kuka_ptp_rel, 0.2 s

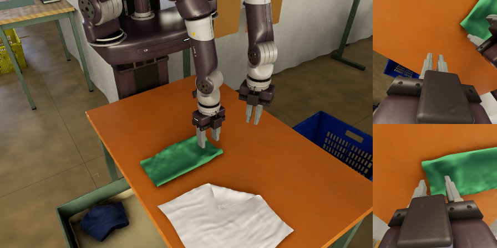R joints -26 55 21 92 1 11 22, 408 -22 838, 0 0 -100, 4 -100 0, 48. L joints -12 52 8 97 0 23 -49, 473 105 912, 0 0 -100, -87 -50 0, 15. Torso joints 803. Base. Camera 992 -461 1481, -67 41 -62, 54 84 -3

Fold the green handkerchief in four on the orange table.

R: PTP_REL {A1 0.04, A2 1.38, A3 -0.01, A4 -1.11, A5 0.02, A6 -0.25, A7 -0.06}
